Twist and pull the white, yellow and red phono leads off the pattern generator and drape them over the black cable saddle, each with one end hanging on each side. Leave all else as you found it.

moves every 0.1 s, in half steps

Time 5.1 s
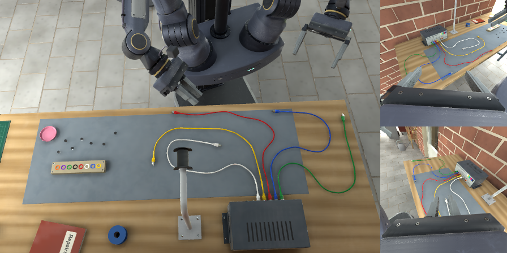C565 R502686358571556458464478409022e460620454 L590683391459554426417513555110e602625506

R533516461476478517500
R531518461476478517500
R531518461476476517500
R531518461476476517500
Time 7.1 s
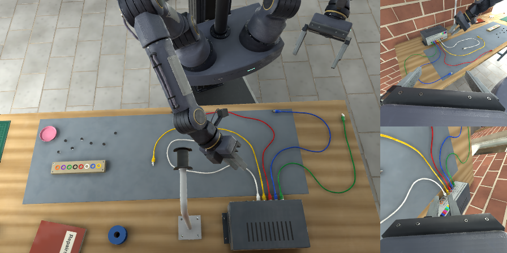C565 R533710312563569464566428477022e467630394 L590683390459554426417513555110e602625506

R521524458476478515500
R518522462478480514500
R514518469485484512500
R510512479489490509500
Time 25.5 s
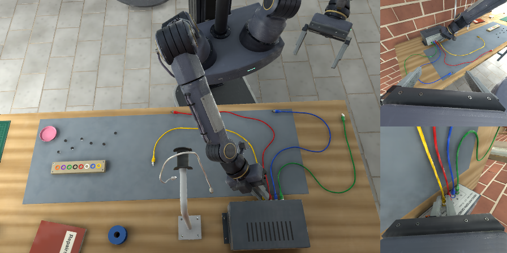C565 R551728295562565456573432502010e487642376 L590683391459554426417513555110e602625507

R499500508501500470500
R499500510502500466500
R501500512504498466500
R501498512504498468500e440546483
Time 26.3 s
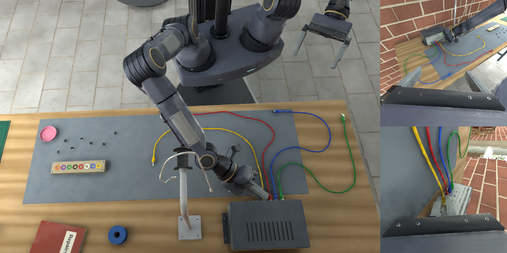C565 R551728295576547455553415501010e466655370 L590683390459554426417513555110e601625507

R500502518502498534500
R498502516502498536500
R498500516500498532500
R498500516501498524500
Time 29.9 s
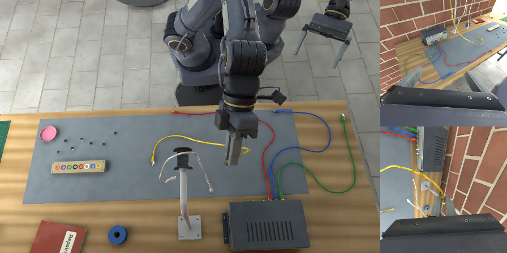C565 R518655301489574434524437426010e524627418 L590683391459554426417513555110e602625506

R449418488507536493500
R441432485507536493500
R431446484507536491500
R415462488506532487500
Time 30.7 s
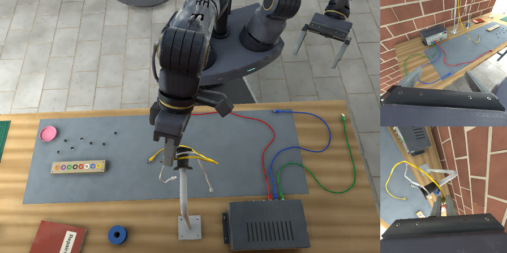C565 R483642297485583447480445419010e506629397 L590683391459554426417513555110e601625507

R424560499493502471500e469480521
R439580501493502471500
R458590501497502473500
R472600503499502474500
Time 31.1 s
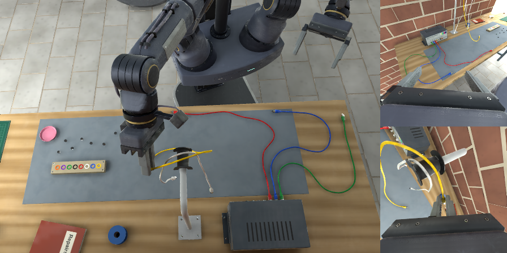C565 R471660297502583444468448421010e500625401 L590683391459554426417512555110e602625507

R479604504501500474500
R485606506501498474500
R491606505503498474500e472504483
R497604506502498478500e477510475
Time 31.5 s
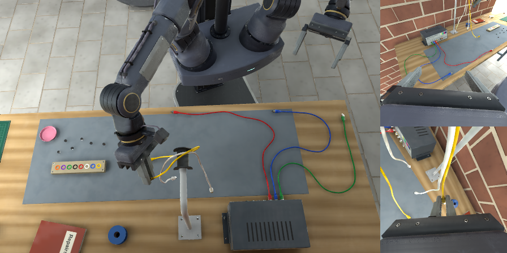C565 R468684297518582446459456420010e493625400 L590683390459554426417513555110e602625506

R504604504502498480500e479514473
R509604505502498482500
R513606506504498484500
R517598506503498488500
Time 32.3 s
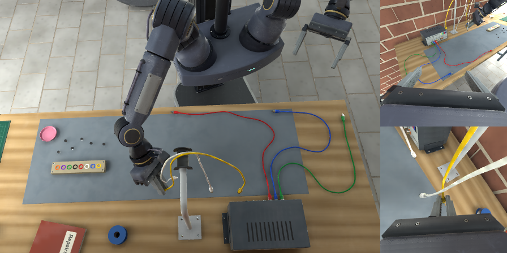C565 R474719298533579449455466418010e487632388 L590683391459554426417513555110e602625507

R502504502500500500500
hold
hold
hold
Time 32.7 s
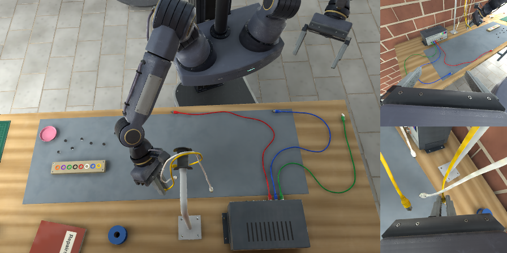C565 R474719299533579449455466418010e487632388 L590683391459554426417513555110e602625507

hold
hold
hold
hold
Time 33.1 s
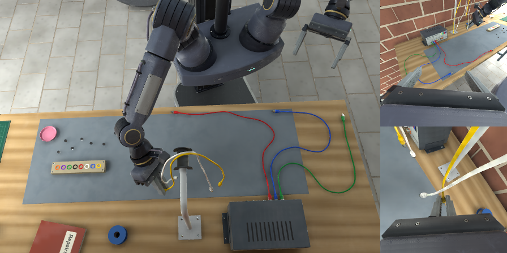C565 R474719299533579449455466418010e487632388 L590683390459554426417513555110e602625507

hold
hold
hold
hold
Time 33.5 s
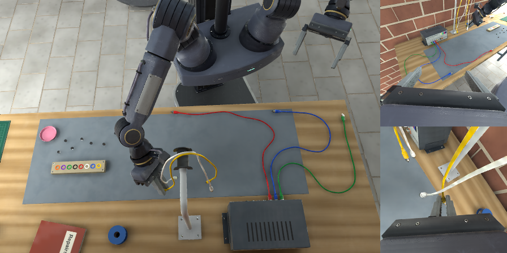C565 R474719298533579449455466418010e487632388 L590683390459554426417513555110e602625507

hold
hold
hold
hold
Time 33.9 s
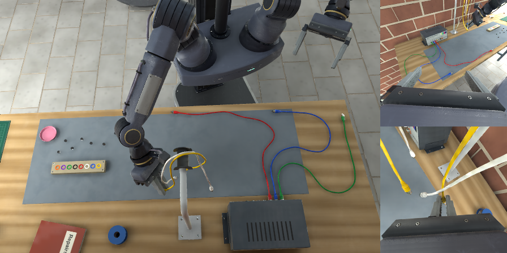C565 R474719298533579449455466418010e487632388 L590683390459554426417513555110e602625507

hold
hold
hold
hold
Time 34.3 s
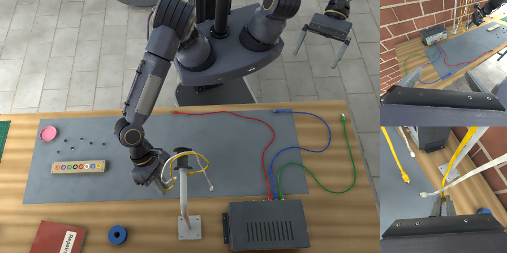C565 R474719298533579449455466418010e487632388 L590683390459554426417513555110e602625507

hold
hold
hold
hold
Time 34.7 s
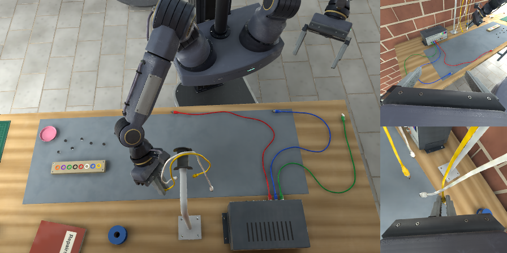C565 R474719298533579449455466418010e487632388 L590683390459554426417513555110e602625507

hold
hold
hold
hold
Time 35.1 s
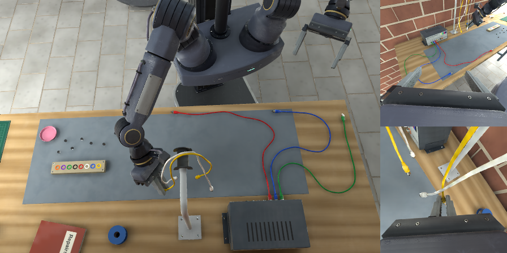C565 R474719298533579449455466418010e487632388 L590683390459554426417513555110e602625507

hold
hold
hold
hold
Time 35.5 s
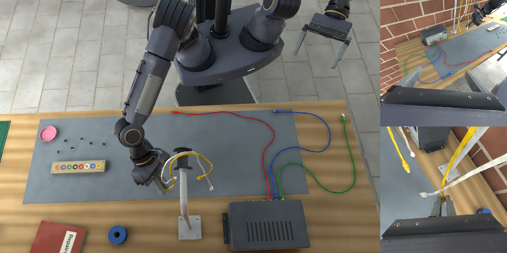C565 R474719298533579449455466418010e487632388 L590683390459554426417513555110e602625507

hold
hold
hold
hold
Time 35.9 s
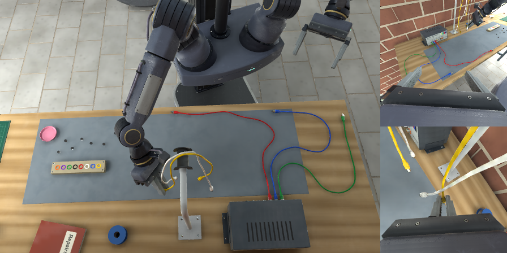C565 R474719298533579449455466418010e487632388 L590683390459554426417513555110e602625507

hold
hold
hold
hold
hold
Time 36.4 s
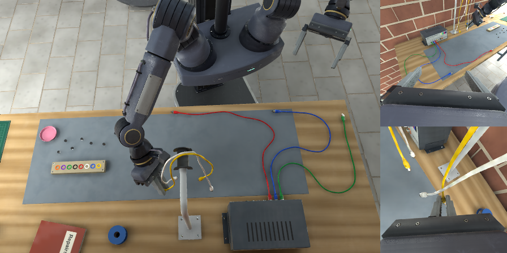C565 R474719298533579449455466418010e487632388 L590683390459554426417513555110e602625507

R500498502500500500540
hold
hold
hold
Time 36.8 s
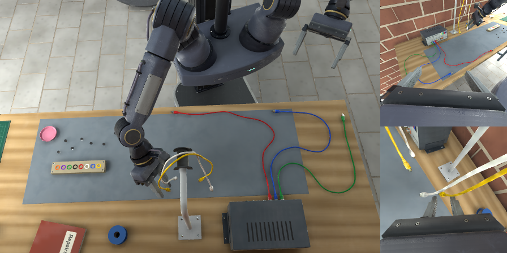C565 R474719299533579449455466418039e487632388 L590683390459554426417513555110e602625507

hold
hold
hold
hold
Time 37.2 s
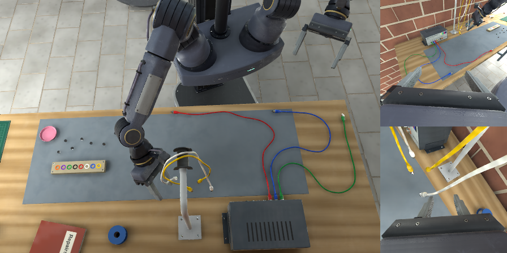C565 R474719299533579449455466418050e487632388 L590683390459554426417513555110e602625507

hold
hold
hold
R481490508498496502500
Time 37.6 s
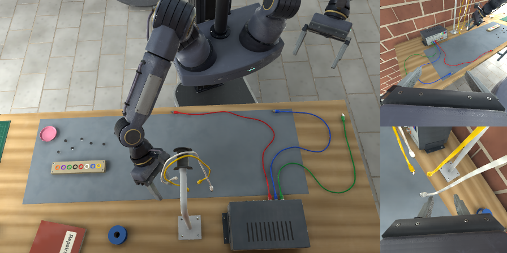C565 R474719299533579449455465418050e487632388 L590683390459554426417513555110e602625507

R460480520496492504500e483492510
R447474542491486507500
R452476567487478509500
R474484586485472512500
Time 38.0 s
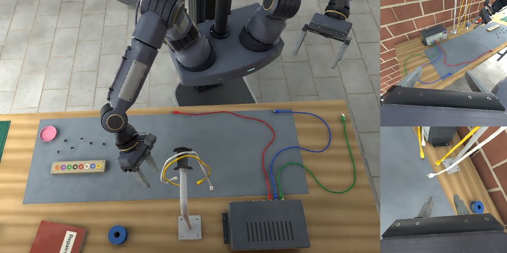C565 R463714309535577447468457416050e480628394 L590683390459554426417513555110e602625507

R502494593484470514500
R527498582484470514500
R543498565484470514500
R562494553484468514500
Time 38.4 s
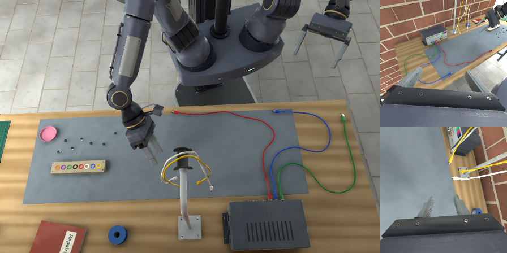C565 R470714325539575446493444418050e471621411 L590683390459554426417513555110e602625506

R577490547482468514500
R584488542485470512500
R586490538485470512500
R589492528484468514500
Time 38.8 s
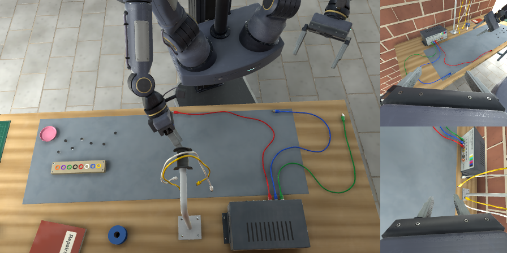C565 R489712334544572446517434427050e464619424 L590683391459554426417513555110e602625506

R587496518482468514500
R588498504483470512500
R593500494485470512472
R593500482484470514500e550496463
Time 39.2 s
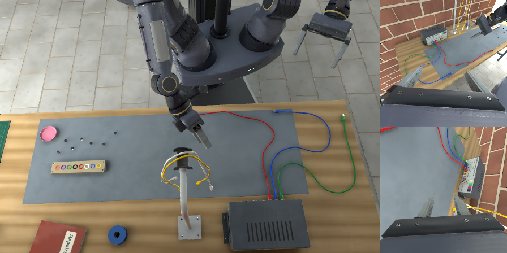C565 R508712333549570448540429442050e466618422 L590683391459554426417513555110e602625506

R588498474482470514500e555500460
R580498469483470512500e551504457
R574500464483470512500
R569502457483470512500
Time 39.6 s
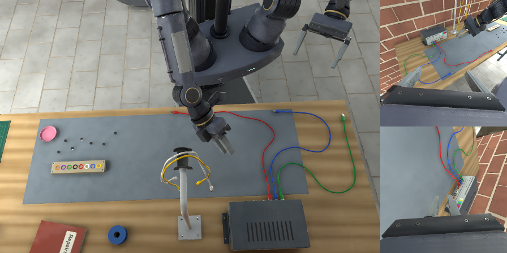C565 R526712326553569451559428463022e478619412 L590683391459554426417513555110e602625507

R566506451482470514500
R565512443482470514500
R566518435483470512500
R558520430485472512500
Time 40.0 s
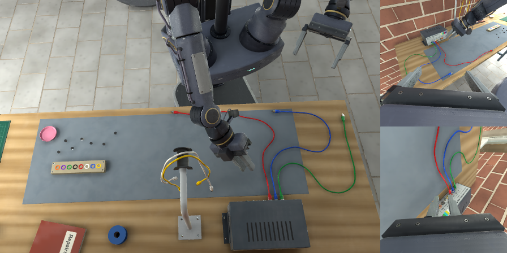C565 R540716313557569455572432486022e490625400 L590683390459554426417513555110e602625507

R550518431485474510500
R536514446487480509500
R522508462491488505500e530526469
R510502479496494504500
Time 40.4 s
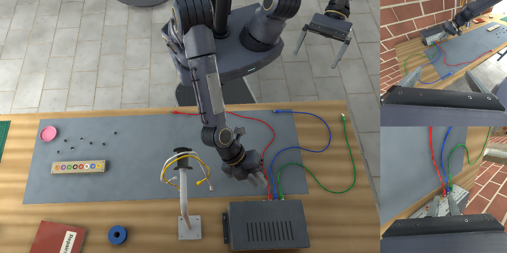C565 R548719302559569457577436501022e498632389 L590683391459554426417513555110e601625507

R503500492
hold
hold
R513516489
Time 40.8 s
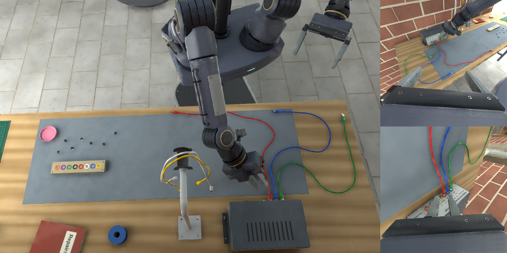C565 R548719301558569457577436501022e499633389 L590683391459554426417513555110e601625507

R529532479
R533538476500498500500
R526530481
R518522486
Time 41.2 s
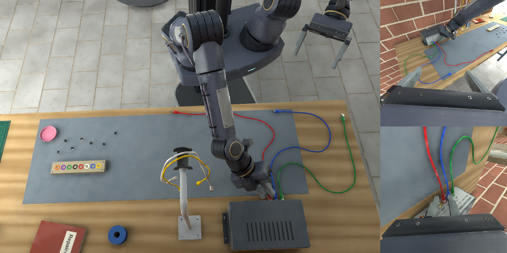C565 R555727296559569458577436502022e504639382 L590683390459554426417513555110e602625507

R513516491
R509508495
R504504498
hold
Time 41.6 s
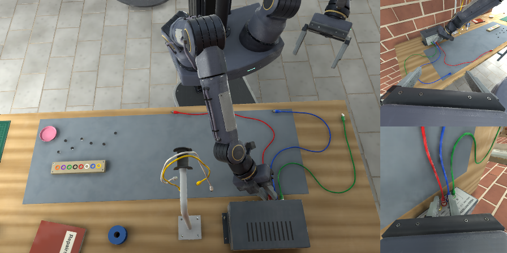C565 R556728295559569458577436502022e505641381 L590683391459554426417513555110e601625507

hold
R502500500500500500478
hold
hold
hold
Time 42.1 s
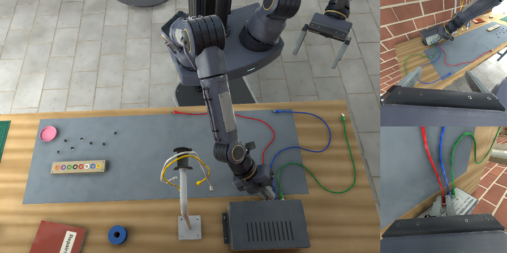C565 R556728295559569458577436502010e505642380 L590683391459554426417513555110e602625506

hold
hold
hold
hold
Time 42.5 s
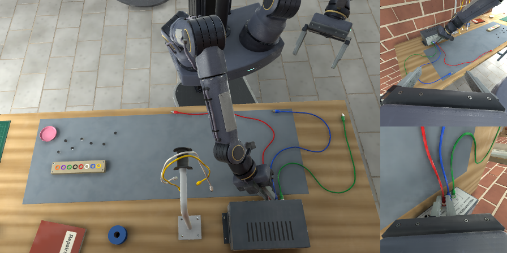C565 R556728295559569458577436502010e505641380 L590683391459554426417513555110e602625506

R502500502499500490500
R502502504500500480500
R503502506501500470500
R503500510502500466500
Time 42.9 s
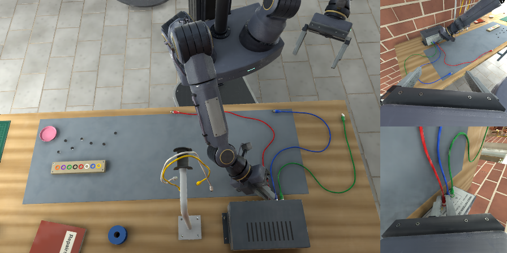C565 R556728295569558457565424502010e498643377 L590683390459554426417513555110e602625506

R503500510502500464500
R503500512502498468500e466522478
R503500512503498476500
R502500514503498488500
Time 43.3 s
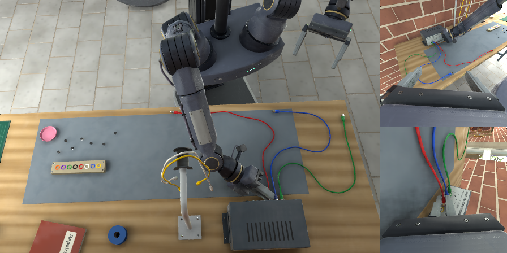C565 R556728295579543457548412501010e489647372 L590683390459554426417512555110e601625507

R502502514501498508500
R502502516501498524500
R502502516502496534500
R502502518502496536500
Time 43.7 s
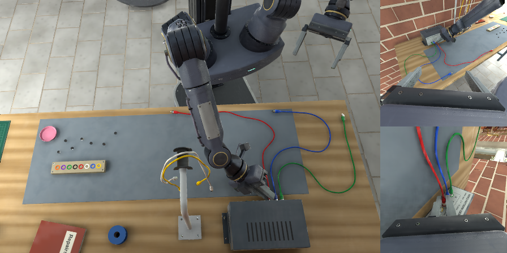C565 R556728295570557457563422501010e493644375 L590683390459554426417513555110e601625507

R502502516500496532500
R502502518499496524500
R502502518501496506500
R502500520503496488500
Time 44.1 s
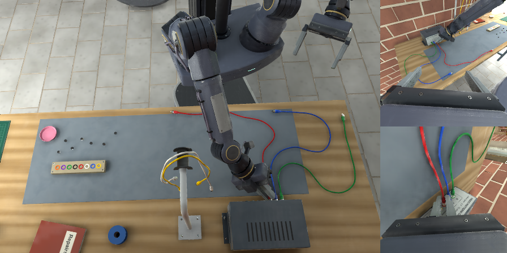C565 R556729295563564456572430502010e500641379 L590683390459554426417512555110e601625507

R502500522505496476500
R502500522503496472500
R500500516500500478500
R498498516499500488500
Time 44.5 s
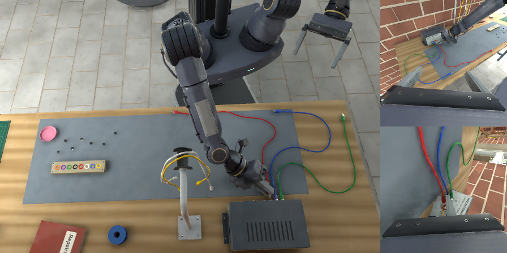C565 R556729299573553458559419501010e491643376 L590683391459554426417512555110e601625507

R500496522500500502500
R499498526500500514500
R500498520500500514500
R499498508
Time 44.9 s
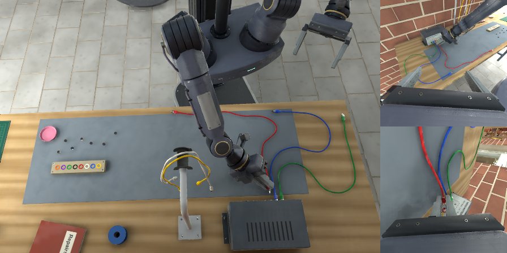C565 R556728303570558458564424501010e491640379 L590683391459554426417513555110e602625507

hold
hold
R493474511500508504500
R488448521499516508500
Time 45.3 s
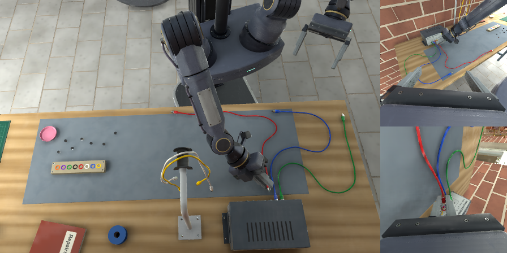C565 R555725304567559455566425499010e491638381 L590683390459554426417512555110e602625507

R483424528501526512500
R481414530502532514500
R479410522503534510500
R481414510505536507500
